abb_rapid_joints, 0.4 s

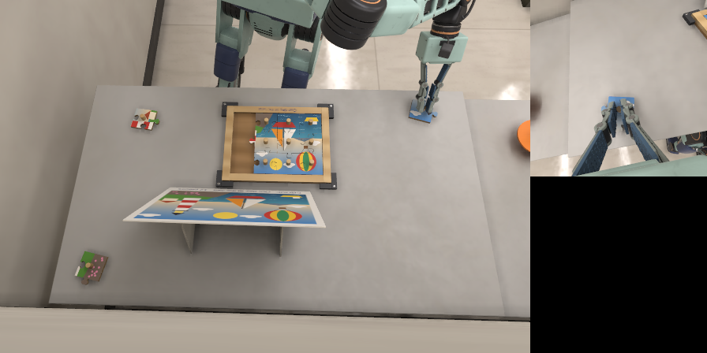R joints -45 85 71 109 -116 93 -45, 125 515 36, 51 22 -83, 38 -92 -1, 10. Torso joints 392. Base. Camera 775 331 895, -32 -15 -94, -39 92 -1
MoveAbsJ [-44.9,84.9,70.9,109.1,-116.3,93.1,-45.4], vmax, fine, tool0;
g_MoveTo 10.1;
Set_torso [392.1];
Set_base [0.0,0.0,0.0];

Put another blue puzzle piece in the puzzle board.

MoveAbsJ [-41.5,81.3,74.7,112.5,-112.9,94.9,-47.2], vmax, fine, tool0;
g_MoveTo 0.0;
Set_base [0.0,0.2,0.0];
